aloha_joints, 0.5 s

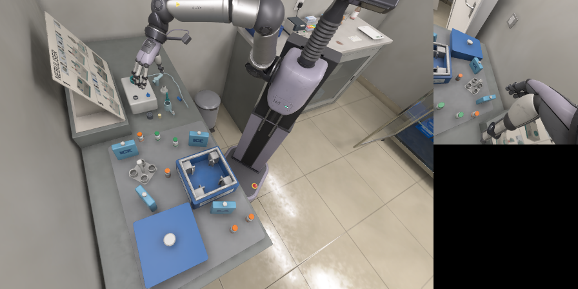R joints 148 -6 -67 97 -110 68 97, 435 -414 351, 0 0 -100, 100 0 0, 81, tips 13 -10 103, 18 89 104, 3 90 105, -11 90 102. Torso joints 845. Base. Camera 822 -8 806, -53 -17 -83, -51 85 15
[2.587, -0.110, -1.170, 1.697, -1.918, 1.192, 1.696, 1.00, 0.013, -0.010, 0.103, 0.018, 0.089, 0.104, 0.003, 0.090, 0.105, -0.011, 0.090, 0.102, 0.845, 0.000, 0.000, 0.000]

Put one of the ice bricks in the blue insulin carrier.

[2.592, -0.106, -1.173, 1.702, -1.919, 1.193, 1.688, 1.00, 0.013, -0.010, 0.103, 0.018, 0.089, 0.104, 0.003, 0.090, 0.105, -0.011, 0.090, 0.102, 0.845, 0.055, 0.027, 0.200]
